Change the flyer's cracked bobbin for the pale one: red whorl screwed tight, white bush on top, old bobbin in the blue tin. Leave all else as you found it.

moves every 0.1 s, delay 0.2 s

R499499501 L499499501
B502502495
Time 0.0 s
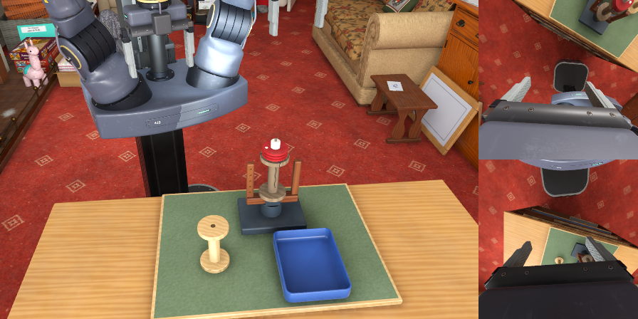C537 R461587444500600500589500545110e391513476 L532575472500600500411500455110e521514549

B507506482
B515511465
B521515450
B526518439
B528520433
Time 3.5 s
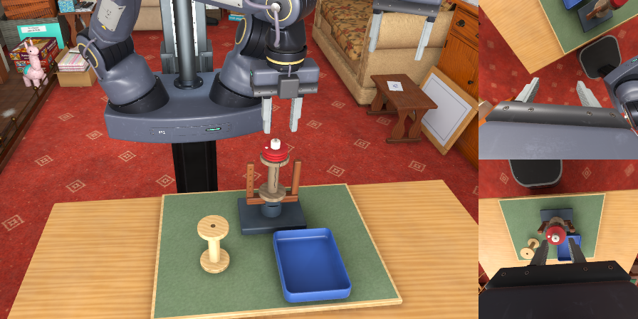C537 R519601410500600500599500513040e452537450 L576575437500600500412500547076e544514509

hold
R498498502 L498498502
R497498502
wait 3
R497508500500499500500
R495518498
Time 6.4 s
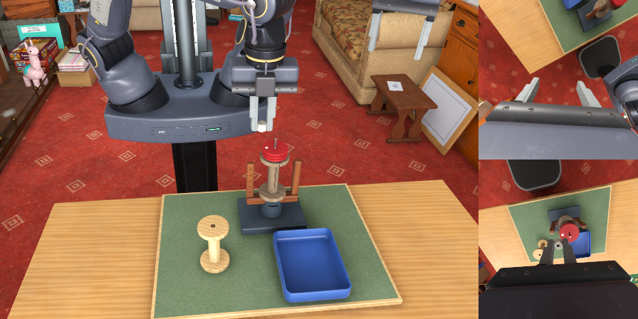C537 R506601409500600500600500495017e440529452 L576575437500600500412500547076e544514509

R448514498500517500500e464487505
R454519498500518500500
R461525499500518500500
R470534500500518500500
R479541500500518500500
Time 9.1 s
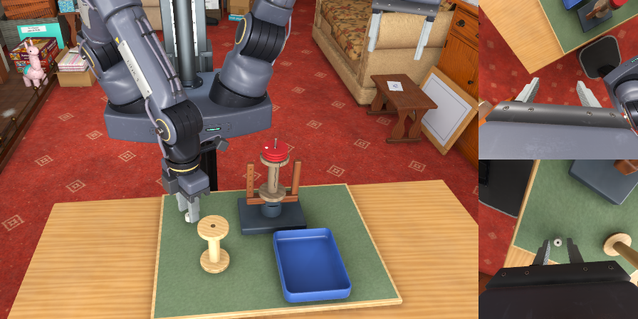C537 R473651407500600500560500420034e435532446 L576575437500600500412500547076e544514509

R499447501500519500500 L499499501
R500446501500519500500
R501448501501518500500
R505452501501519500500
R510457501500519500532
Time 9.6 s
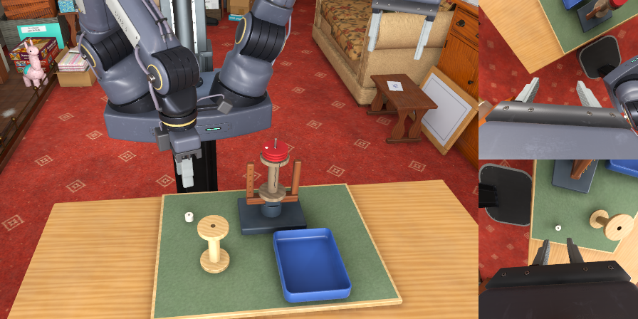C537 R473624407500600500531500405034e429522458 L576575437500600500412500547076e544514509

R517466502500518500500
R524473502500519500500
R532482502500519501500
R540488503500519500500
R545495503500518500500
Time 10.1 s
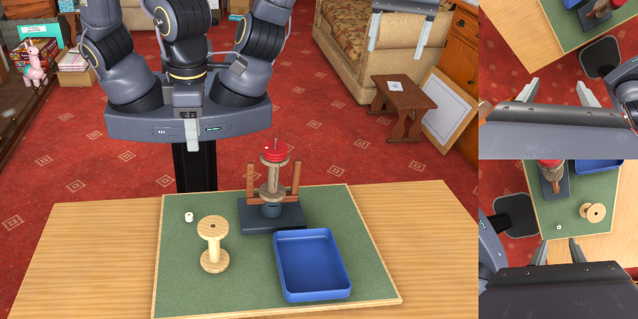C537 R482604408500600500496500400056e435520464 L576575437500600500412500547076e544514509

R549499504500518500500
R551501504500518500500
R548501503499517500500
R537501503499514499500
R525500503500510499500
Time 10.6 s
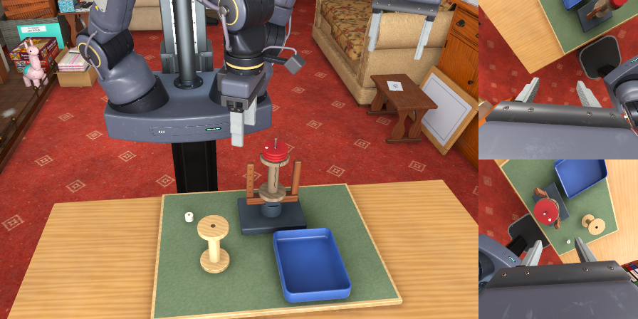C537 R508603409500600501463500407066e455530462 L576575437500600500412500547076e544514509

R512499501
hold
hold
hold
R498507501
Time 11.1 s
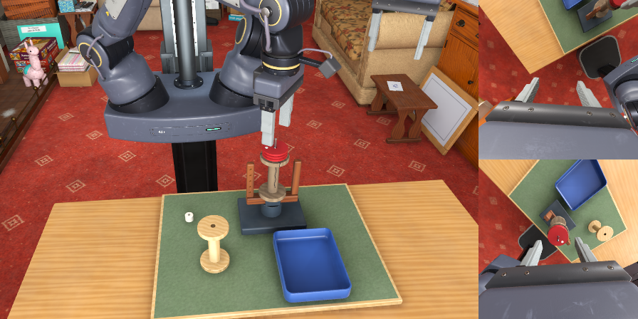C537 R518603409500600500452500412066e460534462 L576575437500600500412500547076e544514509

R499514501
R499518501
R499518501
R499517501
R499514501
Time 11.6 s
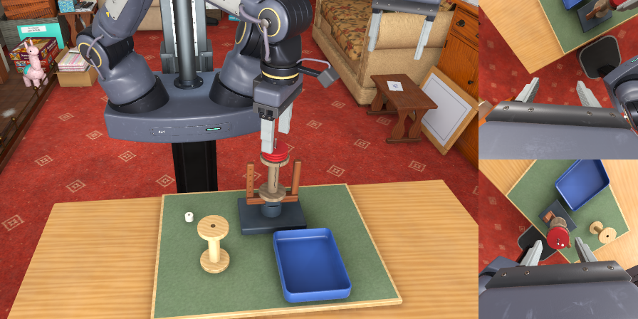C537 R518609409500600500452500412066e461535461 L576575437500600500412500547076e544514509

R498508502
hold
hold
R499499501499500500460
R499499500500500500460
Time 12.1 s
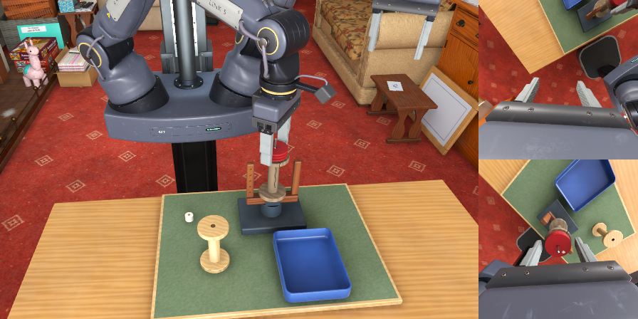C537 R518614409500600500452500412066e462536461 L576575437500600500412500547076e544514509

R499499501500500500460
hold
R499499501500500500460
R499499500500500500490
R499499501500499500490
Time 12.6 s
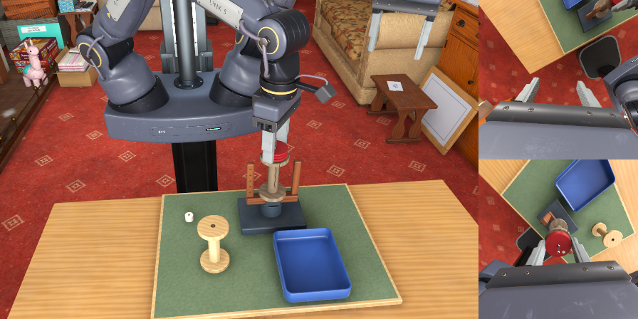C537 R518614409500600500452500412049e462536461 L576575437500600500412500547076e544514509

R499499501499495500490
R499499501500488500500
R499499501500480499500
R499499500500474499500e493501492
R499499501500466500500
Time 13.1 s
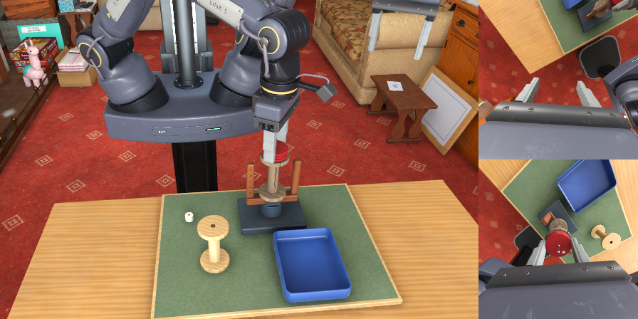C537 R518614409500600500463500407049e461536460 L576575437500600500412500547076e544514509

R499499501500459500500
R499499501500452499500
R499499501500447499500
R499499501500445499500
R499499501500444500500
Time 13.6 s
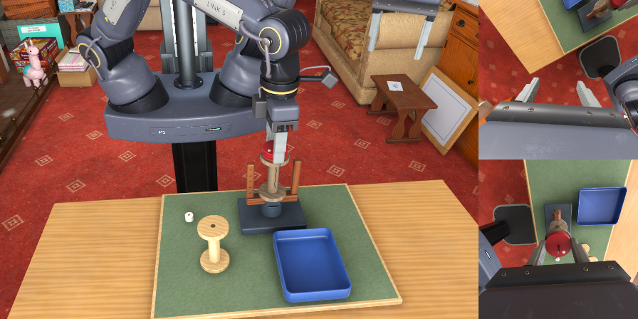C537 R518614409500600500534500406049e457536455 L576575437500600500412500547076e544514509

R499499501500444500500
R499499501500444500500
R499499501500445500500
R499499501500445500500
R499499501500444500500
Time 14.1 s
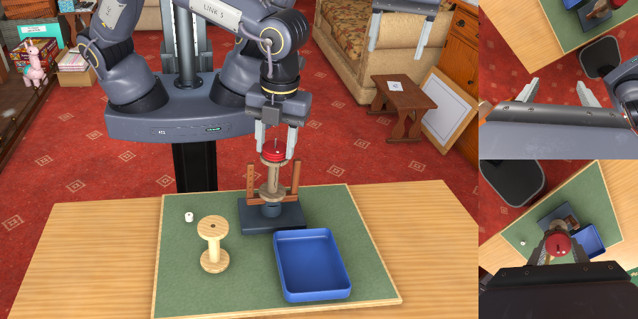C537 R518614409500600500598500481049e453538450 L576575437500600500412500547076e544514509

R499499501501445500500e492507487
R499499501501444500500
R498499501500445500500
R498499501500445500500
R498499501500445500500
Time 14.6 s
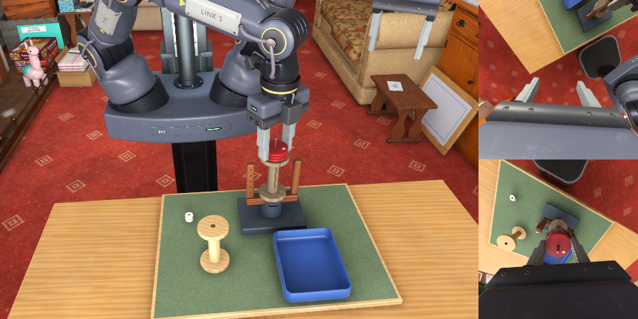C537 R518614409500600500567500574049e449540445 L576575437500600500412500547076e544514509

R499499501500444500500
R499499501500444500500
R499499501500445500500
R499499501500444500500
R499499501500444500500e495510490
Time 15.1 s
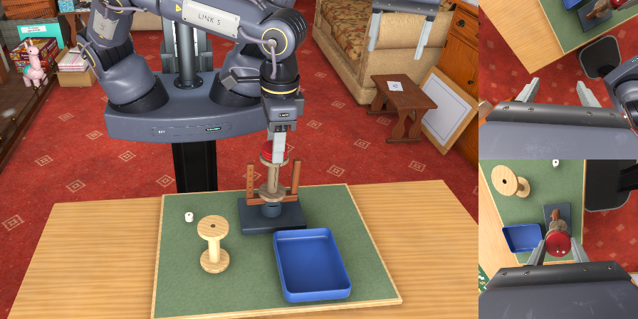C537 R518614409500600500471500596049e447544440 L576575437500600500412500547076e544514509

R498499501500444500500
R498499501500444500500
R499499501500443500500
R499499501500444500500
R499499501500445500500
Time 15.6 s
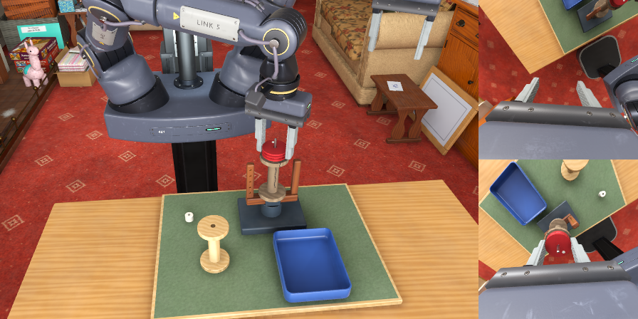C537 R518614409500600500403500524049e444548436 L576575437500600500412500547076e544514509

R499499501500444499500
R499499501500446499500
R499499501499452500500e498510494
R499499501500460500500
R499499500500472499500
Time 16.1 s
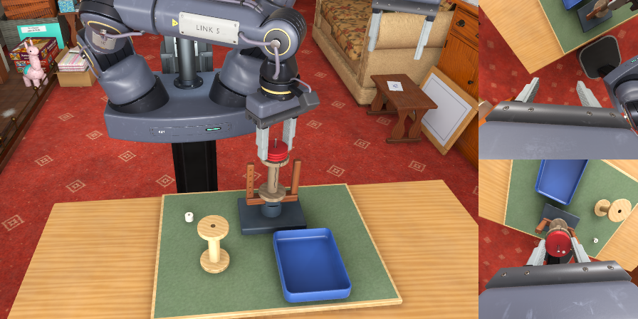C537 R518614409500600500428500431049e443552433 L576575437500600500412500547076e544514509

R499499500500481499510
R499499501500490500509
Re500503498
hold
hold
